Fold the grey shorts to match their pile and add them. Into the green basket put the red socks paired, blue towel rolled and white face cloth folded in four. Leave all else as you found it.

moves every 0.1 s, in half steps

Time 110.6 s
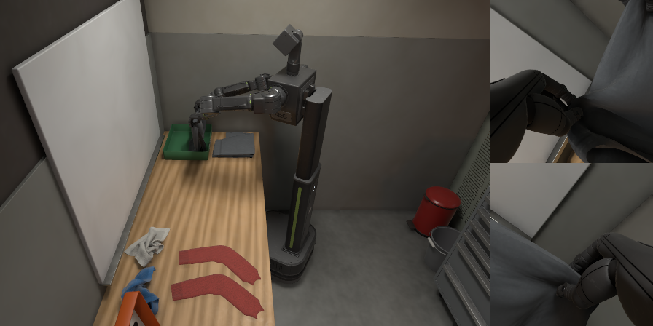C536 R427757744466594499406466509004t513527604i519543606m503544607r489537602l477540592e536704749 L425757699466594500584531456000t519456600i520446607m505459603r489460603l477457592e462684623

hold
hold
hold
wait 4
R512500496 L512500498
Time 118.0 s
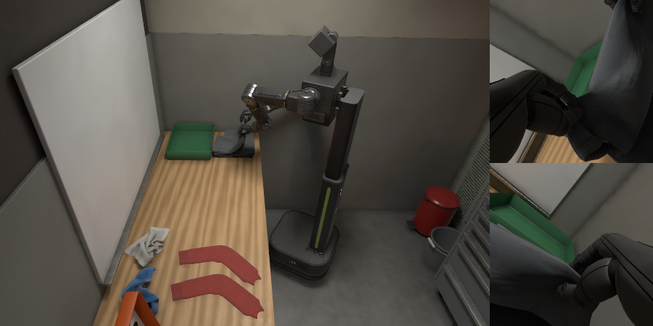C536 R503774745456590499410456509004t513527604i519543606m503544607r489538602l477540592e614725756 L502774700456590499576537447000t519456600i520446607m505459603r489460603l477457592e515681652

R464498497 L464498497 B487493500
R462498497 L462498497 B486492500
R462496497 L460496496 B486492500
R462496497 L460496496 B486491500
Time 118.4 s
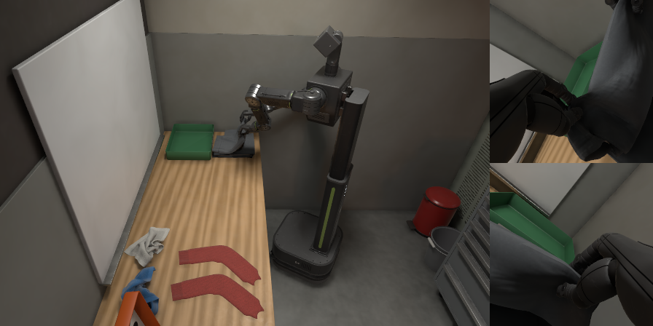C536 R503774744456590499410456509004t513527604i519543606m503544607r489538602l477540592e614724754 L502774700456590499577537447000t519456600i520446607m505459603r489460603l477457592e520681650

R462496498 L460498496 B486492500
R462498498 L462498497 B486492500
R464498497 L464498497e491506482 B487492499
R466498497 L466498497 B488493499
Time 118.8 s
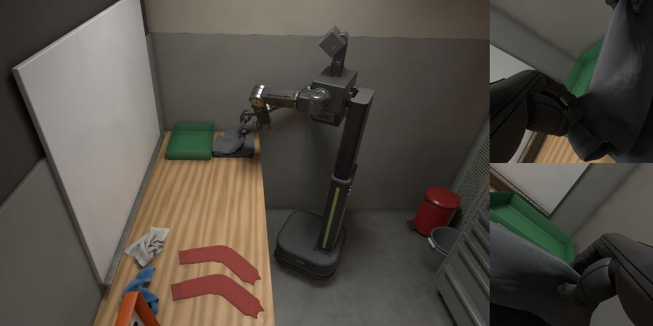C536 R503774745456590499410456509004t513527604i519543606m503544607r489538602l477540592e614723753 L502774700456590499576537447000t519456600i520446607m505459603r489460603l477457592e525681647

R470496497 L468498497 B489494500
R472498497 L472498497 B490494500
R476496497 L476498497 B492495500
R482498497 L482498499 B494496500
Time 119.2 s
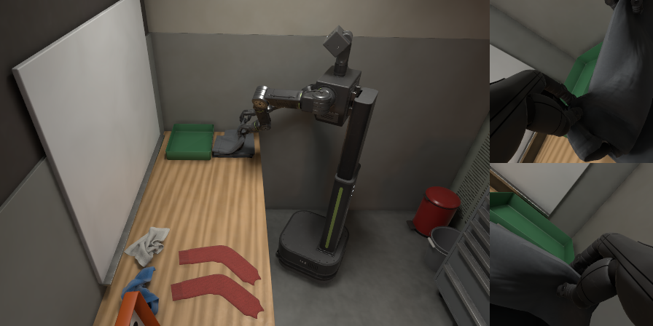C536 R502774745456590499411456509004t513527604i519543606m503544607r489538602l477540592e613722750 L501774700456590499576537447000t519456600i520446607m505459603r489460603l477457592e529681645

R488498500 L486500499 B496498500
R492498498 L492500498 B497499500
hold
hold
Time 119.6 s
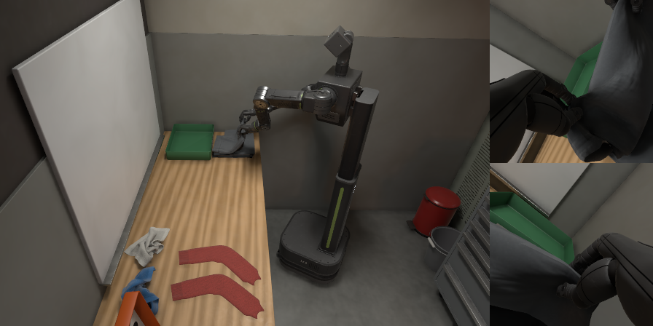C536 R502774745456590499410456509004t513527604i519543606m503544607r489538602l477540592e613721749 L501774700456590499576537447000t519456600i520446607m505459603r489460603l477457592e530682645

hold
hold
hold
R508504498500500502500 L508506498500500502500
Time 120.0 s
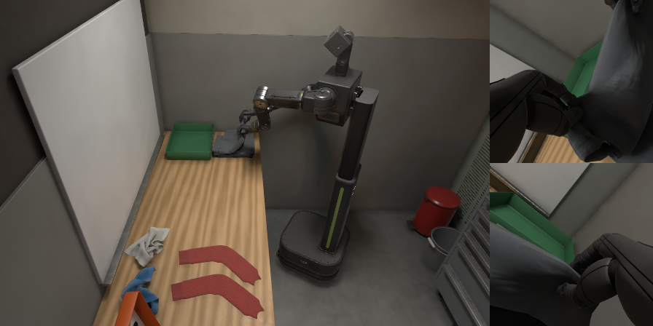C536 R502774745456590499411456509004t513527604i519543606m503544607r489538602l477540592e613721749 L501774700456590499576537447000t519456600i520446607m505459603r489460603l477457592e530681645

R514512499500500504500 L514514499500502504500e502526496
R522524499500500506500 L522524499500502506500e504544492
R528530499500500510500 L526530497500502508500e506556490
R532536497500500510500 L528536497500502510500e510562488
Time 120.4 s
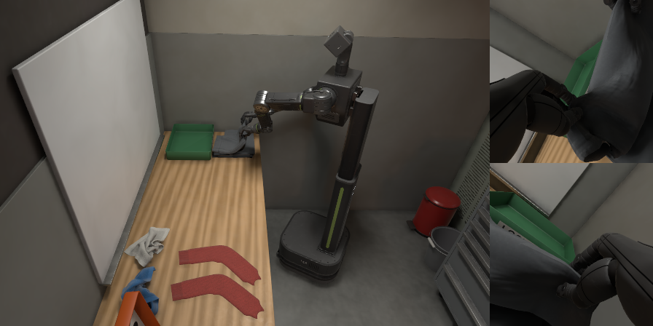C536 R505778745453588499412453509004t513527604i519543606m503544607r489538602l477540592e616725748 L504778700453588499575539446000t519456600i520446607m505459603r489460603l477457592e530687644

R532538497500500510500 L530538497500502510500e513566486
R532536499500500510500 L532538499500504510500e515566485
R532538499500500510500 L532538497498504510500e519566487
R532538499500500512500 L530538497498504512500e522564489
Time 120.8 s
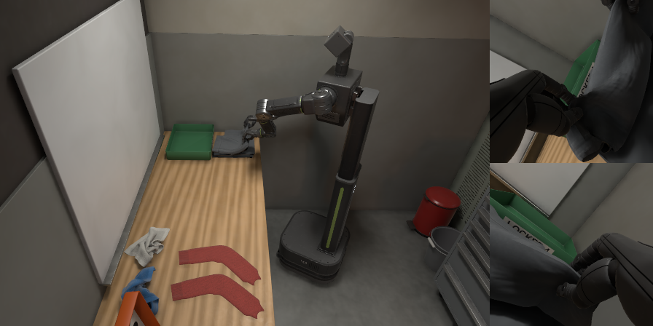C536 R510785745448585499415448509004t513527604i519543606m503544608r489538602l477540592e621731743 L509785700448585499571543444000t519456600i520446607m505459603r489460603l477457592e533698642

R532538497502500512500 L530538497500502512500e526564491
R532538499502500512500 L532538497500502512500e528564491
R532536497500500512500 L532538497500502510500e530564491
R530536499500502510500 L530536499500502510500e532560489
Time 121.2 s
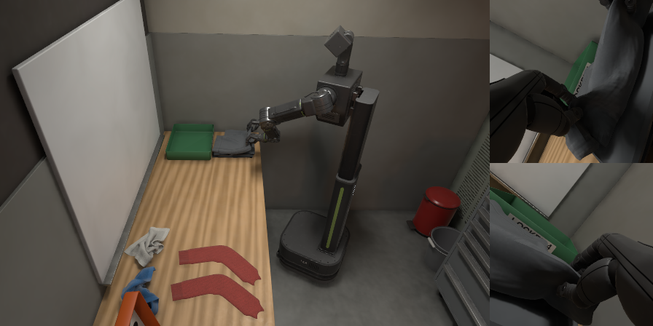C536 R515791745442582499419443509004t513527604i519543606m503544608r489538602l477540592e625737737 L514791700443582499568547443000t519456600i520446607m505459603r489460603l477457592e537708640

R526532497500500510500 L526532499500502510500e532556489
R522526499500500508500 L522526499500502508500e528546491
R518520499500500506500 L518520497500502506500i496529487e522534495
L510512498500500504500e516520497
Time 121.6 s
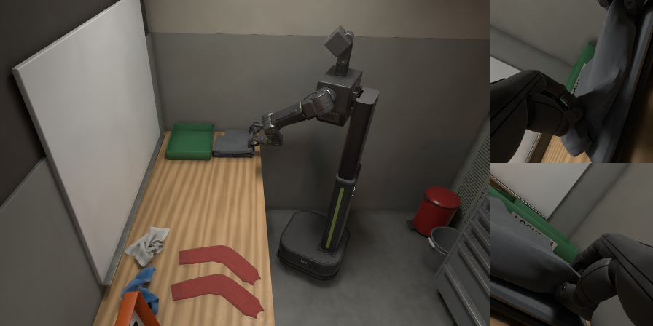C536 R518796745439579498421439509004t513527604i519543606m503544608r489538602l477540592e627739732 L517796700439579499565550442000t519456600i519446607m505459603r489460603l477457592e542716638

L506506498
Lt500476483l500501500
L502500498
R502498498
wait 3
Rt504532485i497482491m501490493r501501499l498504501 Lt498484491i498523491m499501499r500496500l499496500
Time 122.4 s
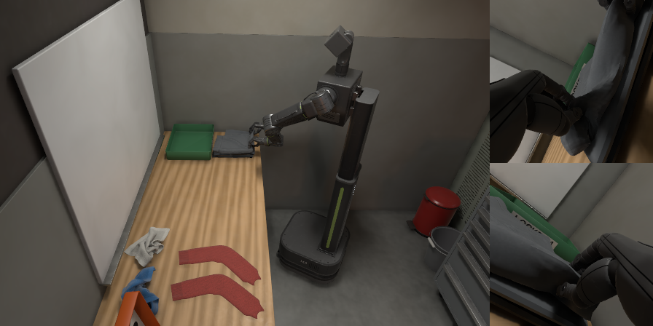C536 R519796745439579499421439509004t513527604i519543606m503544608r489538602l477540592e627739732 L517796700438579499565550442000t518456600i518446607m505459603r489460603l477458592e543718638

Rt501512496i499501499m500505499r499512501l497514501 Lt496505500i499508496m499490501r500488500l498488501
Rt500494500i499513499m501513499r499519501l499518500 Lt495522504i500497498m499484502r500485500l499483500
Rt500490500i499516499m501510497r499520501l501518500 Lt495526504i501495498l500486500
Rt500487501i499514498m502512497r501511499l502509499 Lt495526504i501492500m500485502r500491500l501493499
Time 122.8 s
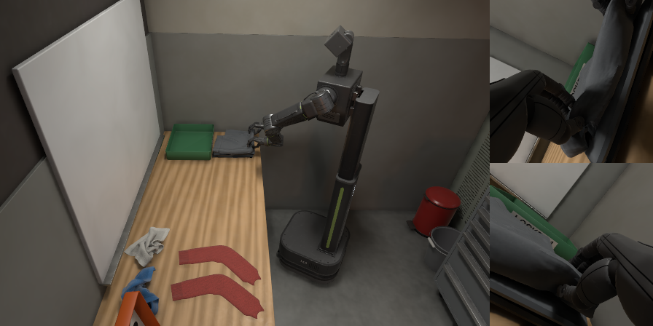C536 R519796745439579499421439509017t513524604i518555605m503554606r488555603l475558593e627739732 L517796700438579499565550442014t514472603i518444605m503446605r489446602l476442592e543718638

Rt500493500i500507499m501506499r502505499l501504499 Lt497518501i500496500m500493500r500494500l501496499
Rt500498500i500501500 Lt497513500m500497500
Rt500501500i500498501m500500501 Lt498507500m500501500
Lt499502500
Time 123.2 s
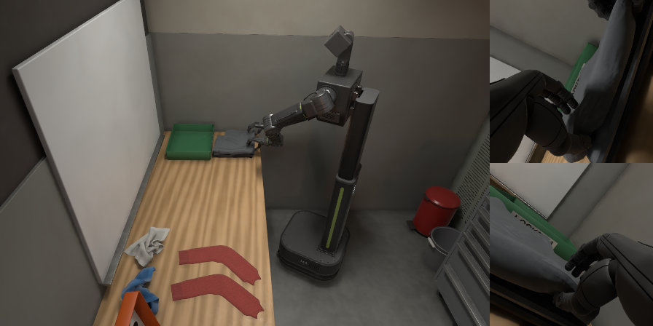C536 R519796745439579499421439509030t513518604i517561605m504560605r490560602l476561592e627739732 L517796700438579499565550442038t511490604i518440605m503439605r489440602l477439592e543718638

Lt500499500
Lt500496500
Lt501495501
Lt501494501
Lt501497500m500501500r500501500l500501500
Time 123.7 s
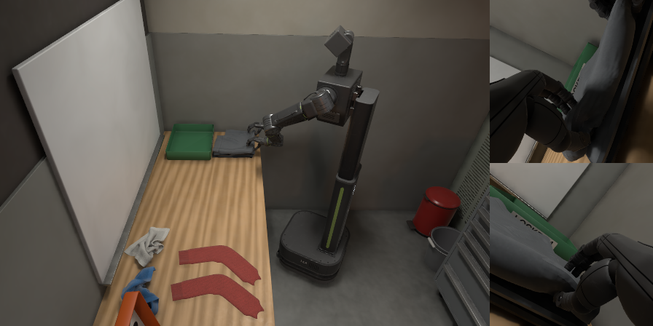C536 R519796745439579499421439509029t513519604i517560605m504560605r490560602l476561592e627739732 L517796700438579499565550442032t512485605i518440605m503440605r489440602l477439592e543718638

Lt502481496i500509499m500506499r500506500l500506500
Lt503469490i500516496m500510497r500507500
Lt503474491r500506500l500506500
Lt501491497i500507498m500506499r500506500l500506500
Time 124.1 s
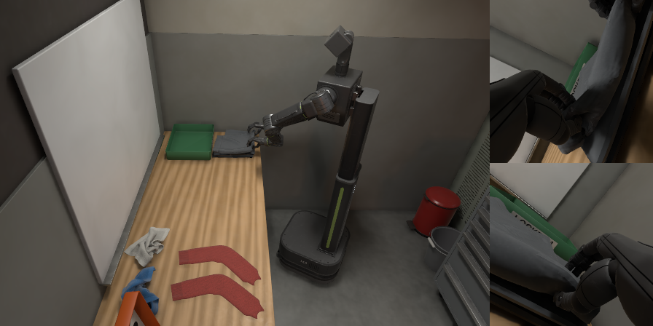C536 R519796745439579499421439509029t513519604i517560605m504560605r490560602l476561592e627739732 L517796700438579499565550442003t514464600i518449604m503448603r489447603l477445592e543718638

Lt500501501i499504499m500503500r500505500l500505500
Lt500504502i499503500m500502501r500504500l500504500
Lt499505502r500504500l500503500
Lt499505502i500501501l500503500
hold
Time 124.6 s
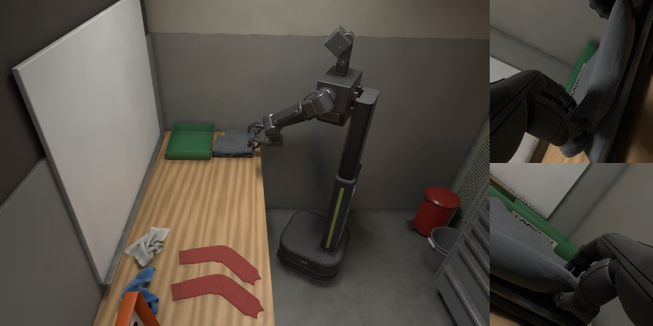C536 R519796745439579499421439509029t513519604i517560605m504560605r490560602l476561592e627739732 L517796700438579499565550442009t513471603i517450605m503450604r489453603l477452592e543718638

Lt500503501r500502499l500502500
Lm500501501
Lt500502501
L500500498l500501500
Lr500501500
Lm500501500l500501500
L500500498r500502500l500501500
hold
Li500501500
hold
Rt500499500i500501500m500501500r500501500l500502500
R510494498502500498500t500493500i500507500m500507500r500507500l500507500 L510494498500502496500t500503500i500498500m500497500r500496501l499497501
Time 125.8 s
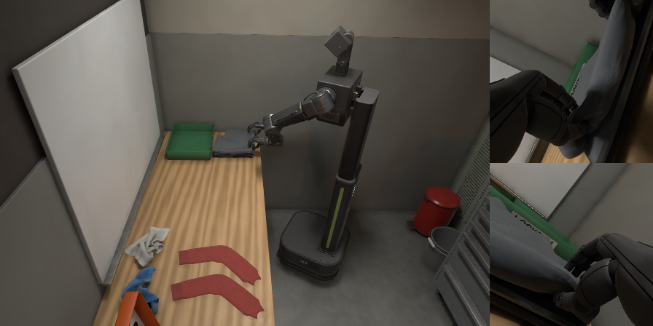C536 R519796745439579499421439509030t513518604i517560605m504561605r490561602l476563592e627739732 L517796700438579499565550442011t513474604i517450605m503452605r489456602l477454592e543718638

R520486499502500494500t500489500i500511500m500510500r500510500l501509500 L522486499498502492500t500510501i501489501m500488501r500488502l499488502e489500480
R530474499501500486500t500491500 L530476497497504486500t500516500i500482500m500482500r500479501l500479501e479496465
R534464499501500482500 L532466497497506480500t500515500i500483500r501479499l500481500e474492455
R530458499501500478500l500502500 L524458497497510474500m500489499l500488499e464476453
